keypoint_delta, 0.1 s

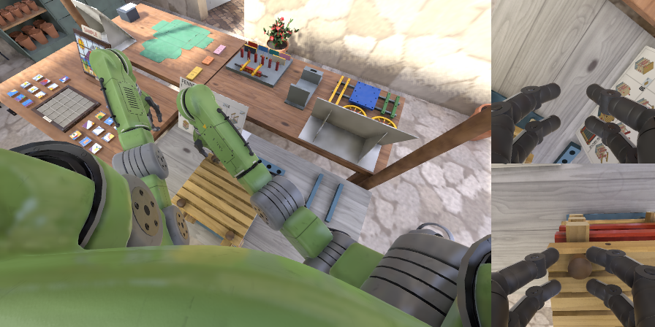R -120 580 327, 0 100 0, 85 0 -52, 25, tips 18 -21 147, 18 21 147, -18 21 146, -18 -21 146. L -370 574 462, 0 100 0, -2 0 100, 24, tips 19 20 147, 18 -20 147, -18 -20 146, -18 21 147. Base. Camera 906, 0 90 44, 100 0 0

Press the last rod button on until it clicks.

R495501516503500497496500502i500500500m500500500r500499501 L500500500499501505499501496t500500500i500500500m500500500r500500500 B500500500
